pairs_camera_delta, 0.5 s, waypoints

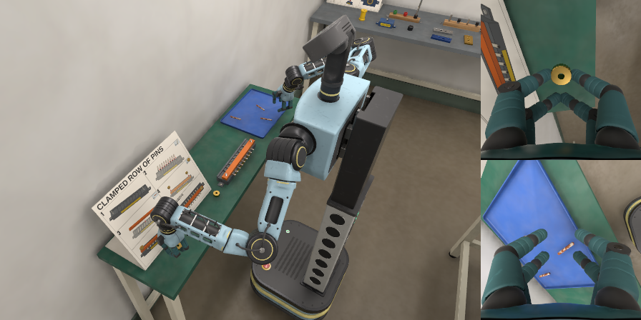R 198 -276 1724, -19 44 88, 42 84 -34, 36, tips 19 -26 131, 19 26 131, -19 26 131, -19 -26 131. L -228 307 1188, -1 70 72, 78 45 -43, 21, tips 19 19 130, 19 -19 131, -19 -6 127, -19 6 127. Base. Camera 1134, 1 -70 -72

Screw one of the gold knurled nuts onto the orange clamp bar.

R: position x=+0 y=+0 z=+0 grip=+1 index index_x=+0 index_y=+0 index_z=+0 middle middle_x=+0 middle_y=+0 middle_z=+0 ring ring_x=+0 ring_y=+0 ring_z=+0 | L: position x=+99 y=-151 z=+119 rotation rx=+0.5 ry=-21.1 rz=-22.4 grip=-15 thumb thumb_x=+0 thumb_y=-13 thumb_z=-4 index index_x=+0 index_y=+20 index_z=-8 middle middle_x=+0 middle_y=+7 middle_z=-3 ring ring_x=+0 ring_y=-7 ring_z=-3 | base forward=+0 left=+0 turn_left=+0.0
